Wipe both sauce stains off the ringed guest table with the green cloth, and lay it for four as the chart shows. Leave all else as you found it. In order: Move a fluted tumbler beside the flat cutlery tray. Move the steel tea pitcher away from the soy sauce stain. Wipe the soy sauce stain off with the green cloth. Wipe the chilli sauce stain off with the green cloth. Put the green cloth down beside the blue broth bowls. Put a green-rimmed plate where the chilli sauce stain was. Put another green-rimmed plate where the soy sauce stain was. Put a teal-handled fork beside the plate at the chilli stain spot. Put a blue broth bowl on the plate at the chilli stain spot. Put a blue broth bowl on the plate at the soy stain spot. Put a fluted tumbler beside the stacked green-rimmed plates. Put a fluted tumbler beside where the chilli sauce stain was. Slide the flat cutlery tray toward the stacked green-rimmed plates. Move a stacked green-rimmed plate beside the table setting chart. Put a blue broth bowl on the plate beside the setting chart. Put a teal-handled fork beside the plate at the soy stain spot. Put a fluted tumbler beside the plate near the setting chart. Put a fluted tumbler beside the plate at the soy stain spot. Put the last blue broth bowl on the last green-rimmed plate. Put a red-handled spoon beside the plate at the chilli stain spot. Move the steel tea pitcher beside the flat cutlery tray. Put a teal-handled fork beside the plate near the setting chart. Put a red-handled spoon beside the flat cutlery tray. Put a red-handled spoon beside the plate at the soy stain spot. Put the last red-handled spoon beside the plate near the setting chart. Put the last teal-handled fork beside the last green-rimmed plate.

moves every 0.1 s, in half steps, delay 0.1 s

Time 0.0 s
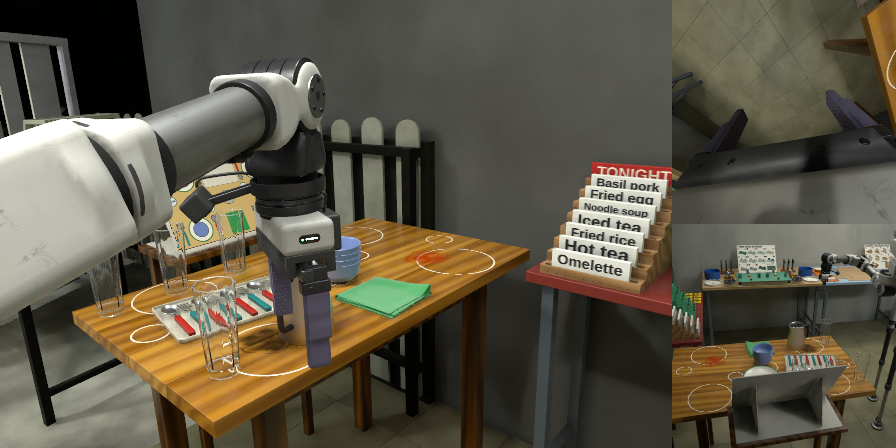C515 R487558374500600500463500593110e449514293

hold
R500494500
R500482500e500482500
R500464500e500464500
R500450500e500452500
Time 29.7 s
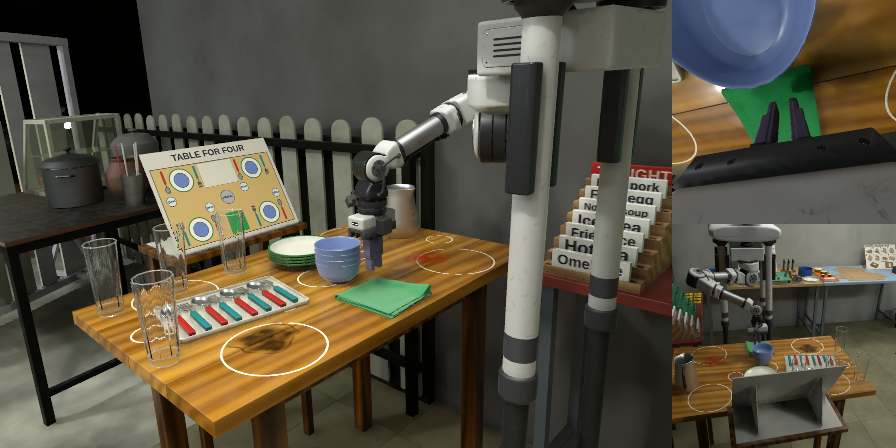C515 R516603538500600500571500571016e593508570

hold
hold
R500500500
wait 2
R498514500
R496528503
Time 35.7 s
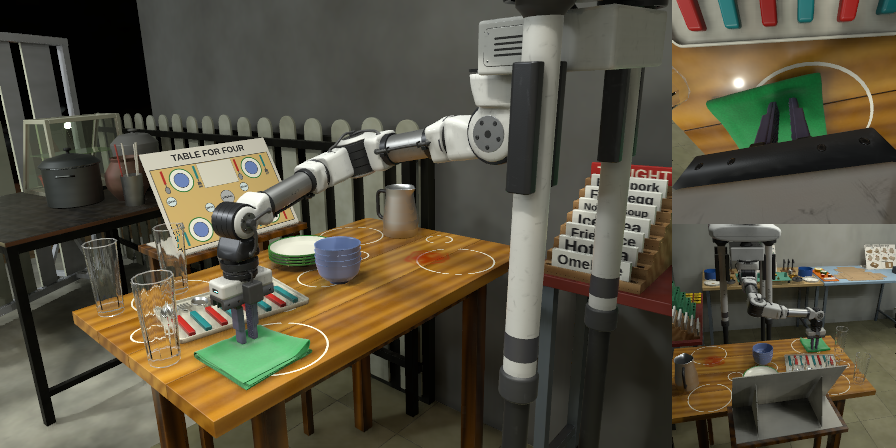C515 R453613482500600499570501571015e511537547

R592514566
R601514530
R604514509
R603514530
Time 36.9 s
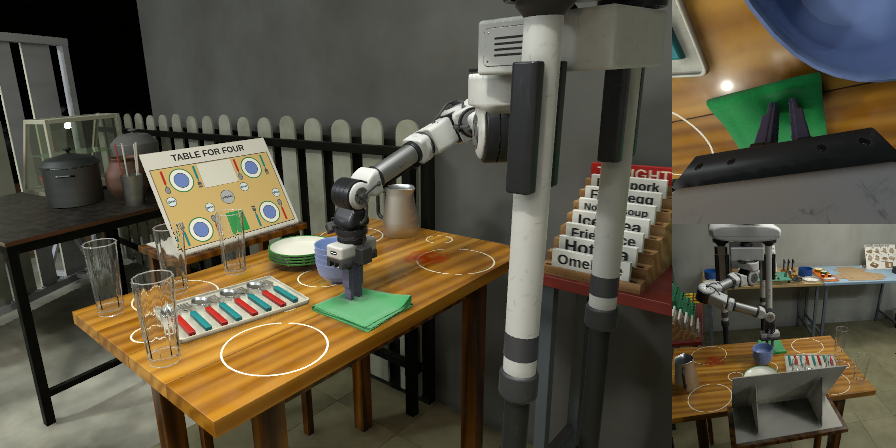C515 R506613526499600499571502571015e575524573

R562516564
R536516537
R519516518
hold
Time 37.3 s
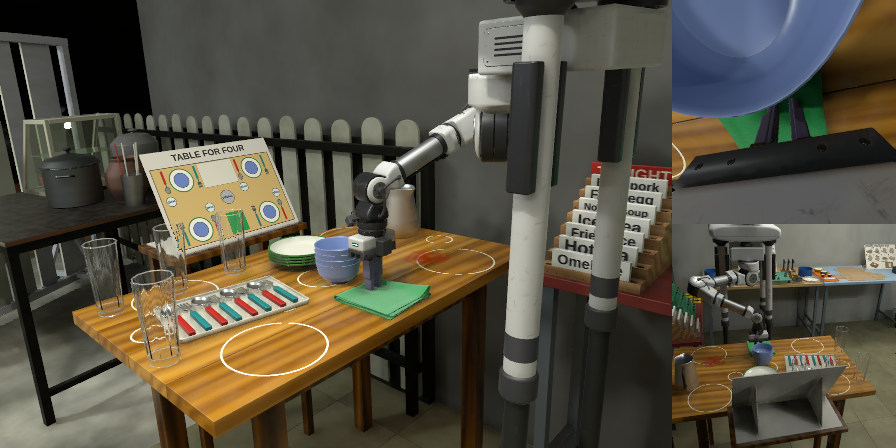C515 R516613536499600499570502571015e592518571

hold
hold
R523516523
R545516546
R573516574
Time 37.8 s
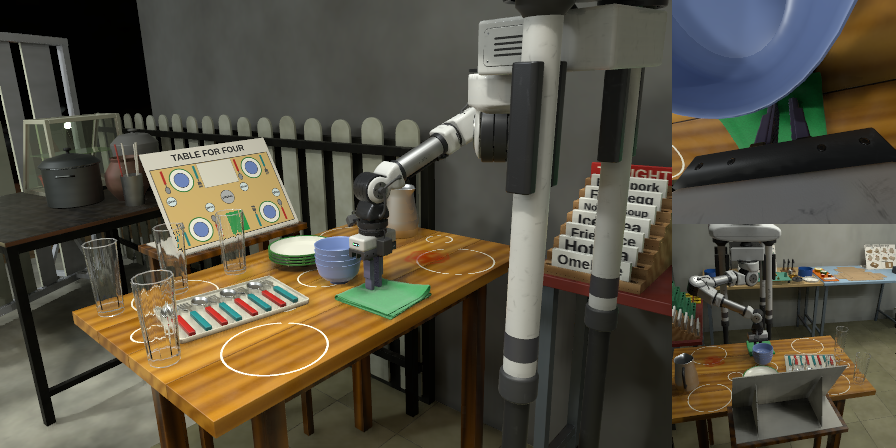C515 R517613537499600499570501571015e593518571

R590516590
R599516603
R602516605
R602516605
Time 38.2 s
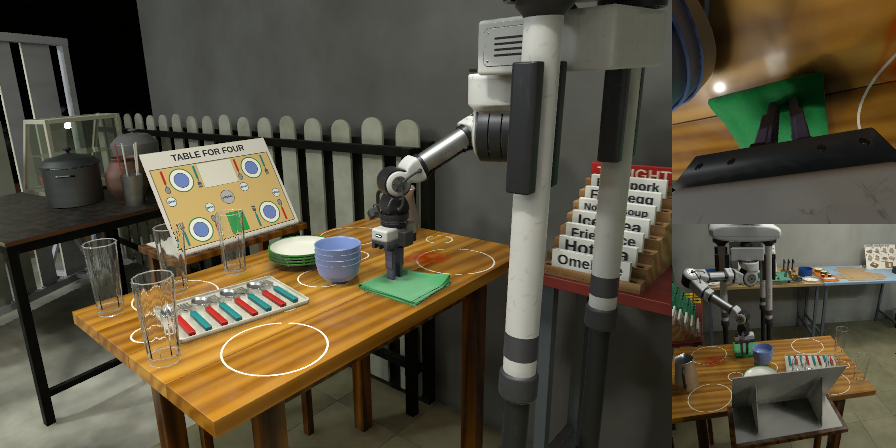C515 R532613553499600499571501571015e611511564

R599516603
R596516595
R592516590502500498500
R587516587
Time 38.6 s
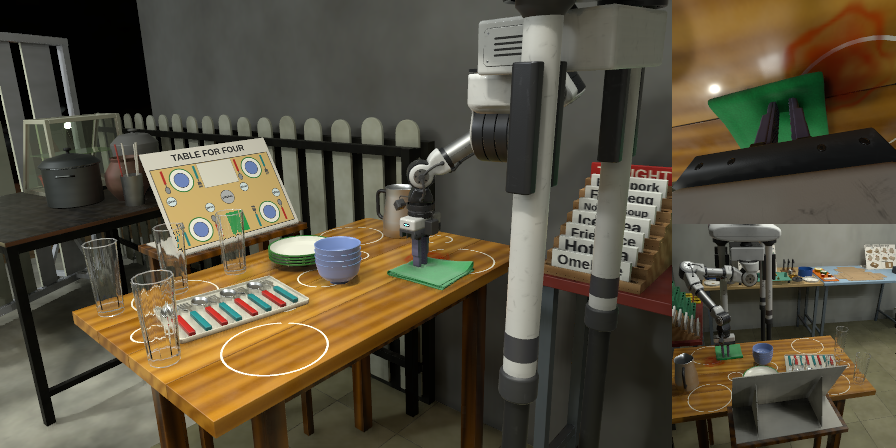C515 R550613573499600499571501571015e624505555

R577516588
R550516594
R513514595
R461516564
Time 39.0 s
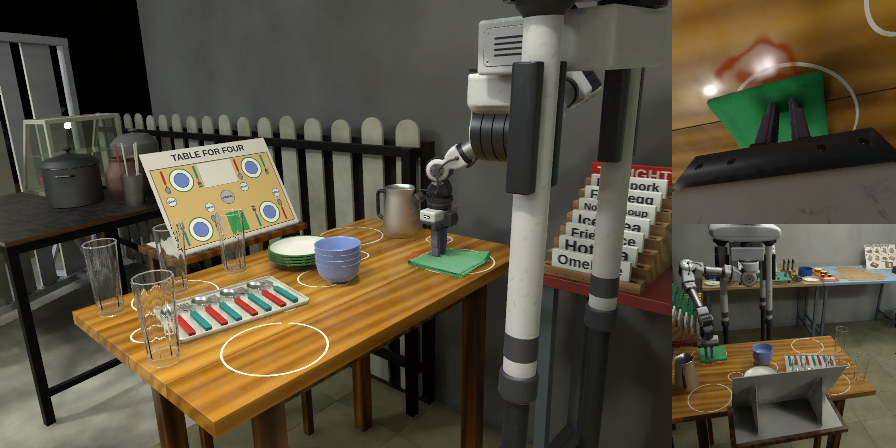C515 R564613590499600499571501571015e629505551

R420516521e444528544
R403514473e449520538
R412514438
R445516409
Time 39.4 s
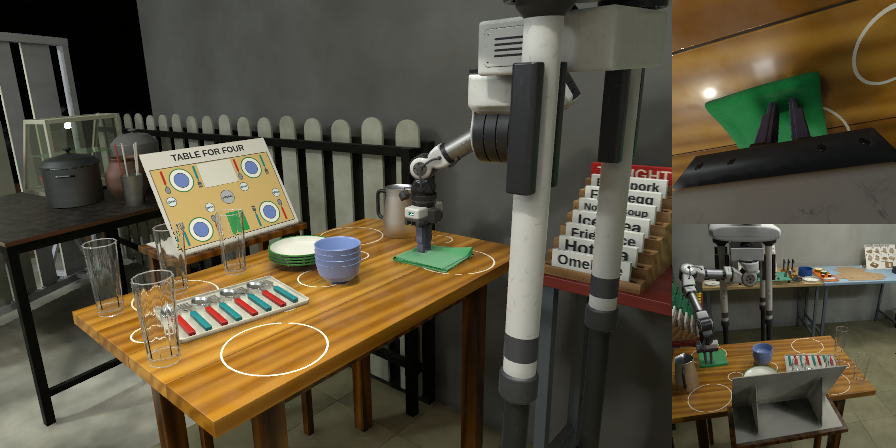C515 R552613597500600500571500571015e620509559

R482516402
R536516426
R576516465
R597516515
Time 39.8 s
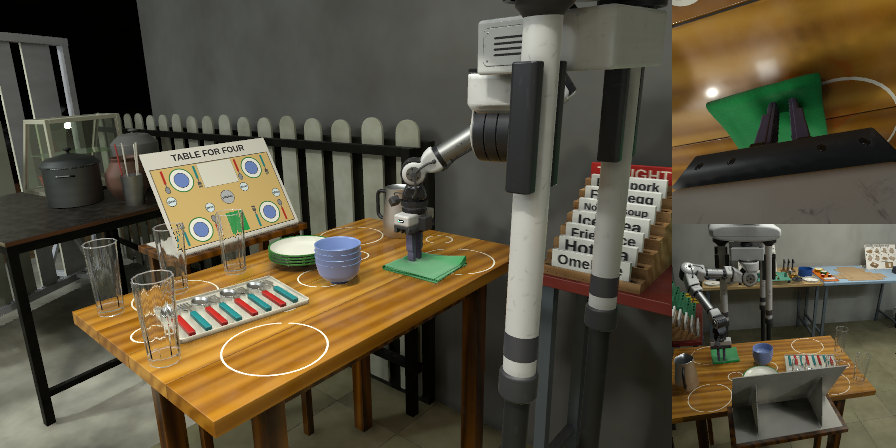C515 R547613581500600501570500571015e621506558

R590516554
R567516586
R532516595
R478516574
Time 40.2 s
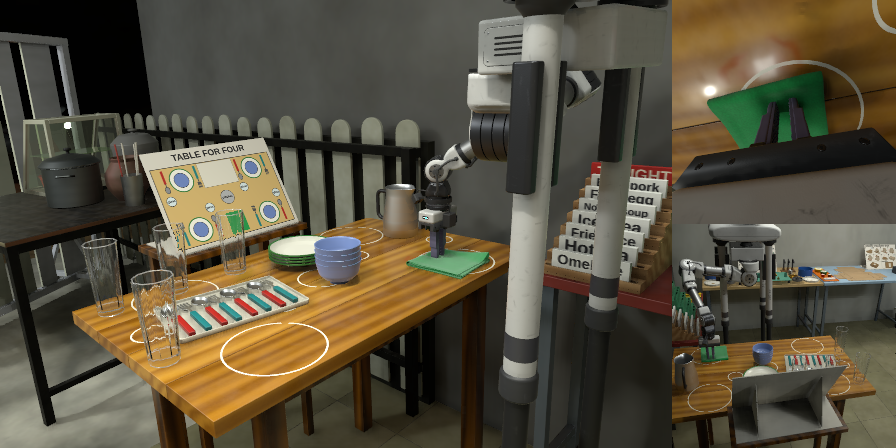C515 R563613588499600500570501571015e629505551

R431514538
R408514489
R408516448
R431514415
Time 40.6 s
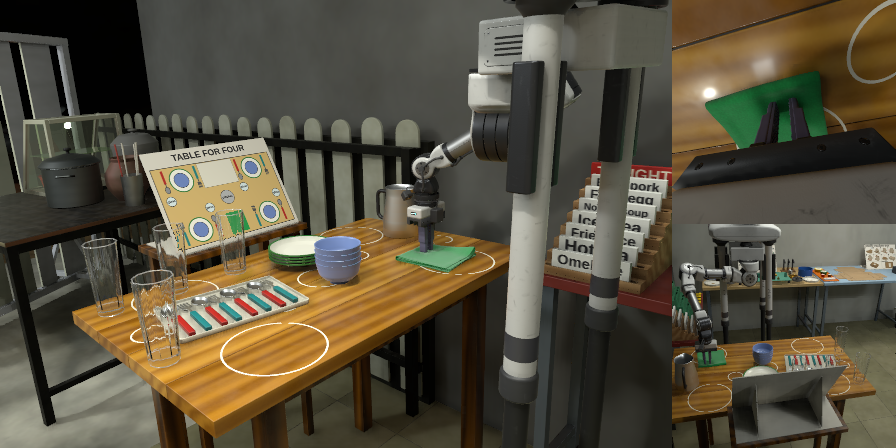C515 R554613597500600500571500571015e621508558

R462514402
R519516419
R565516448
R595516499
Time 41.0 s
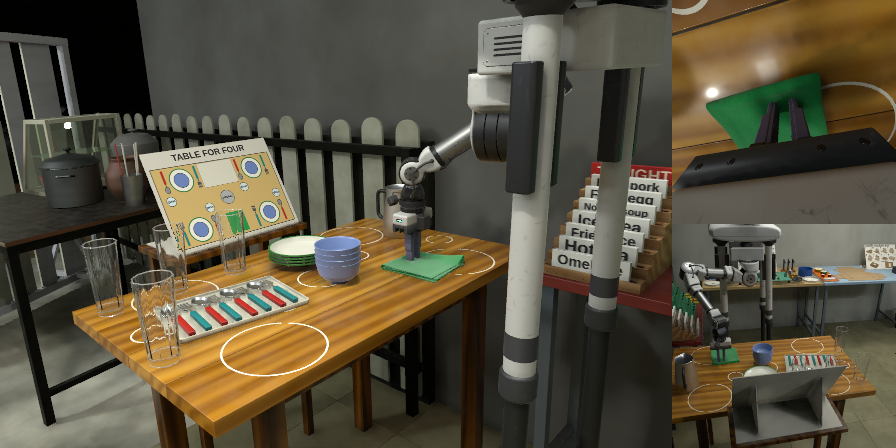C515 R546613582500600501570499571015e619505559

R595516543
R576516578
R547516592
R493516582
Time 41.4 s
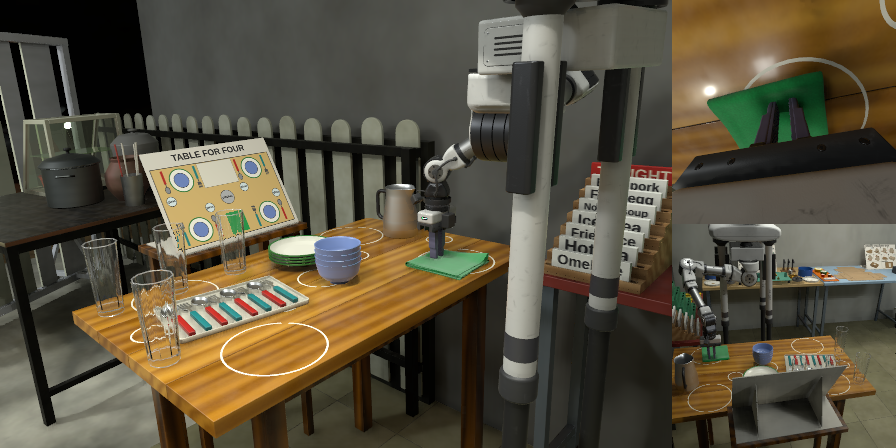C515 R562613587499600500570501571015e628503552

R443514556
R412514506
R408516461e452516533
R422514420
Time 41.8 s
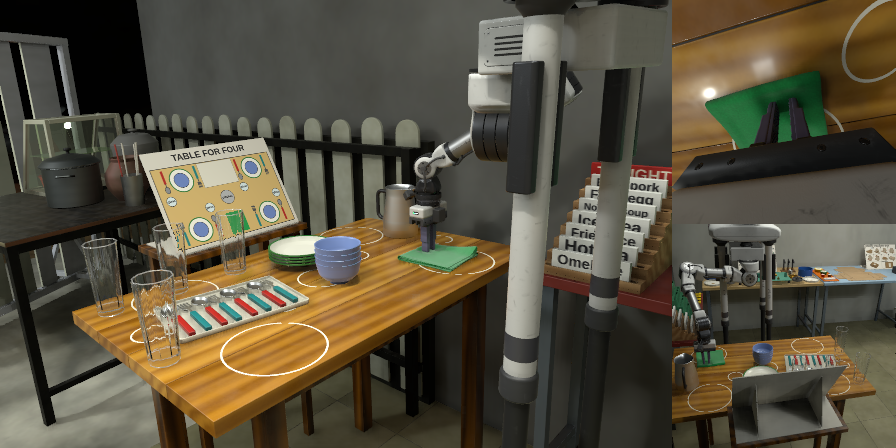C515 R556613598500600500571500571015e621507558

R444514403
R483516395
R511516391
R496516385
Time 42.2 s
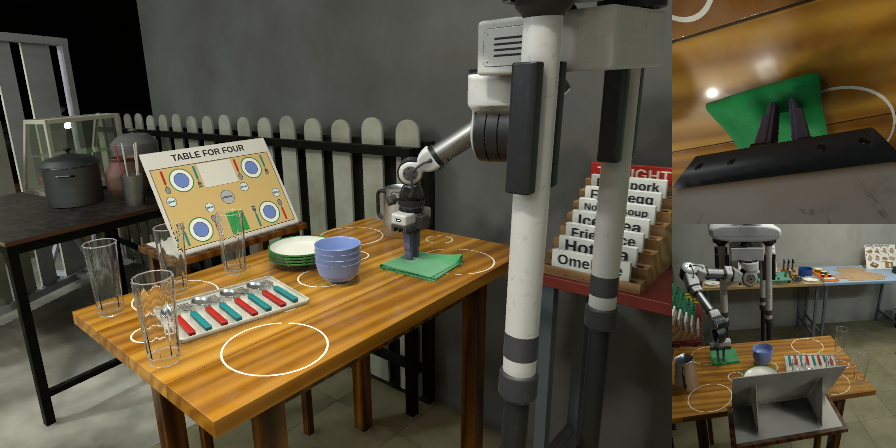C515 R545613582500600501570499571015e617505560

R459516383
R425516383
R410516390
R400516393
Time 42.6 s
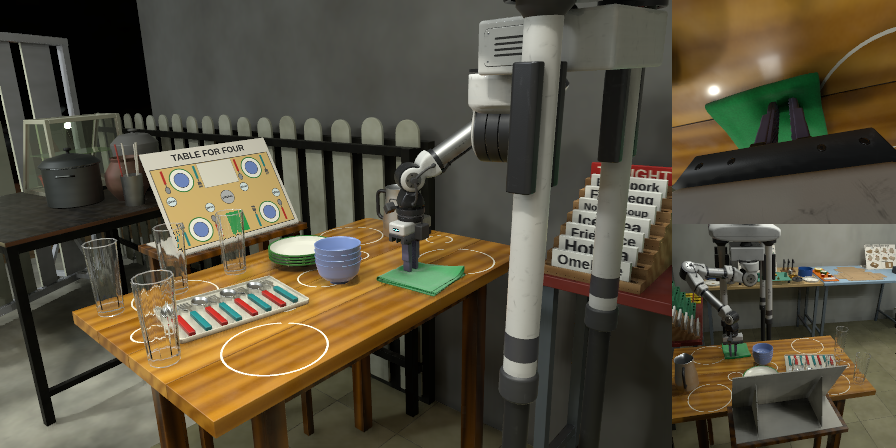C515 R539613560500600501571499571015e614505561

R401516399
R418514417
R441514438
R467514464
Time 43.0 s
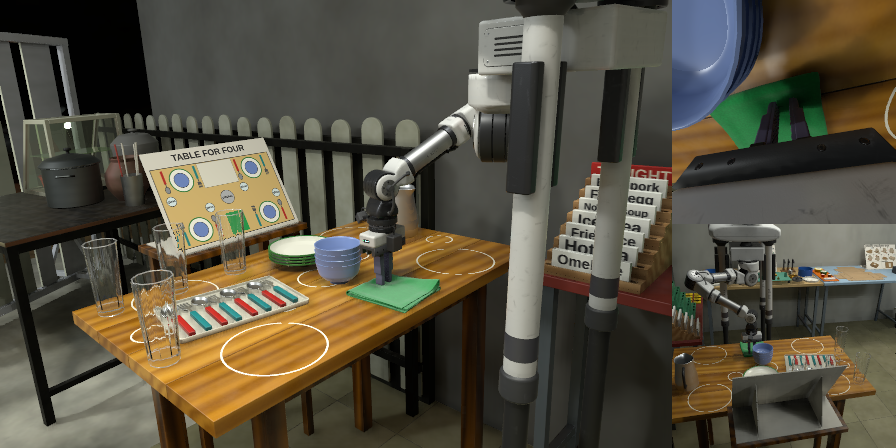C515 R521613542500600501570499571015e595512570

hold
R495514495
hold
hold
R497494496
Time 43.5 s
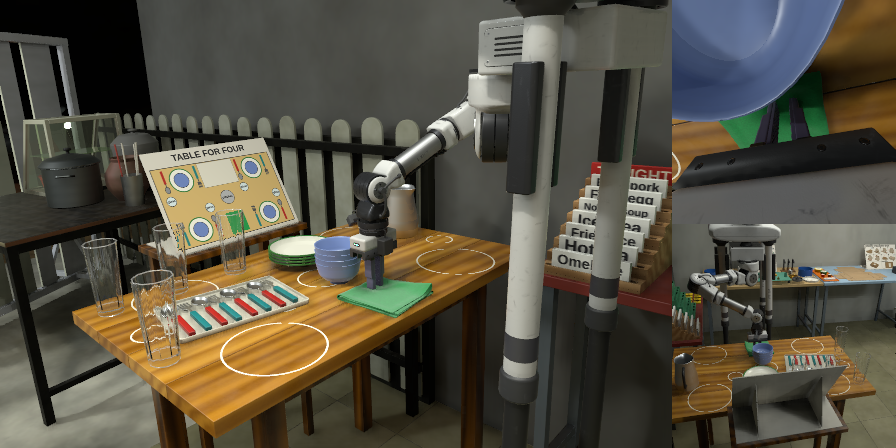C515 R517613538500600501571499571015e590514571

R497470496
R496430499498488500500
R494394503500474500540
R482378513500456500540
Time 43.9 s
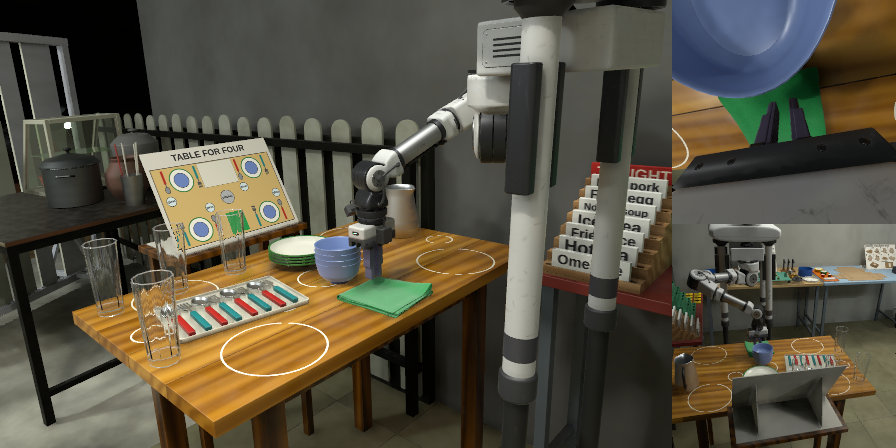C515 R516604537500600500567500574016e591509570

R465382523500442500540e504438485
R439404539500432500540
R416430552500424500540
R396458563500418500530
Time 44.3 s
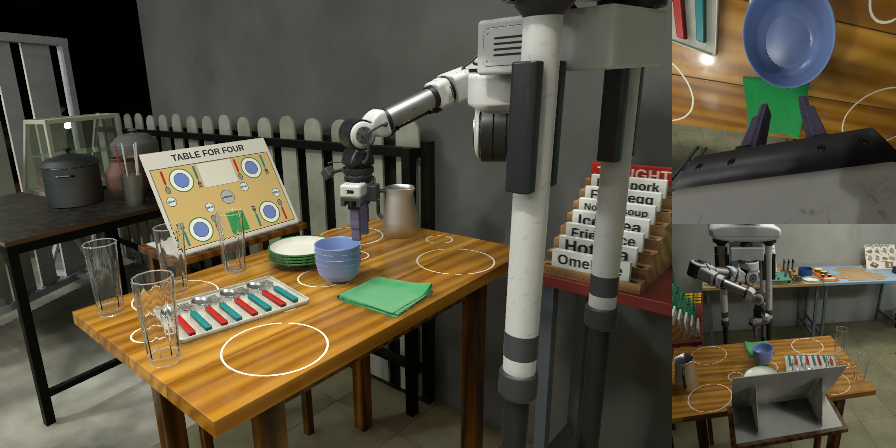C515 R508582543500600500532500595047e592496568

R384480567500412500500
R378504566500410500500
R378522564500410500500
R379538561500414500500
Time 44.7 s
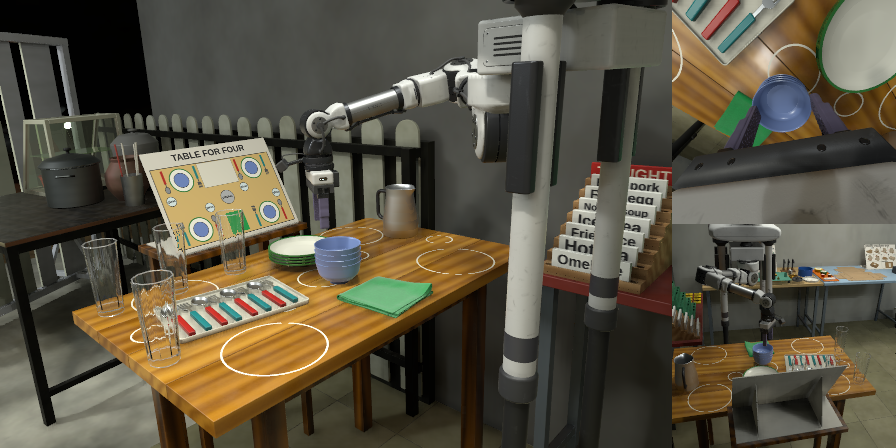C515 R484579556500600499471501596070e574500571

R385550561502418500500
R397562557502428502500
R414568551502440502500
R445564536502458502500
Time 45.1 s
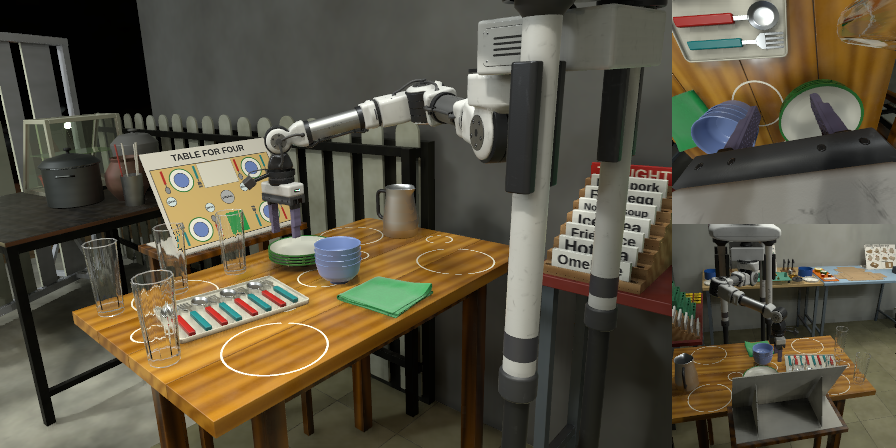C515 R462590568501600499426501567070e553512571

R471550522502474502500
R491528511502488502500
R499512504
hold
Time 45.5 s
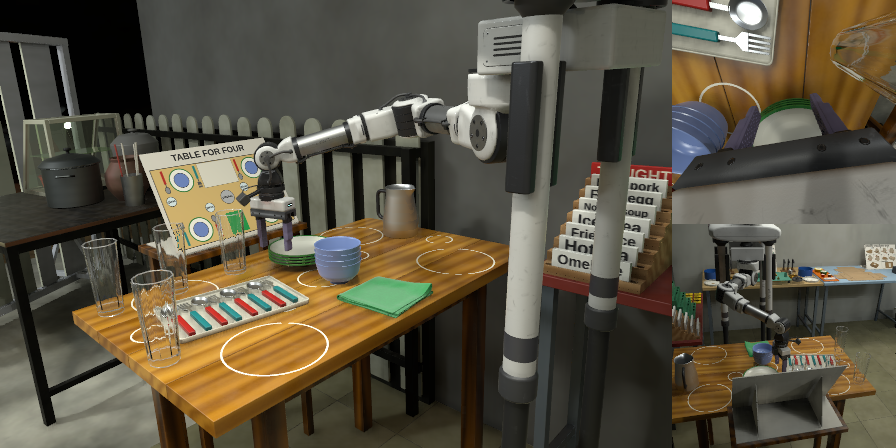C515 R456598572500600500416500554070e544519569

hold
hold
R500514500
R498530498
R498546498
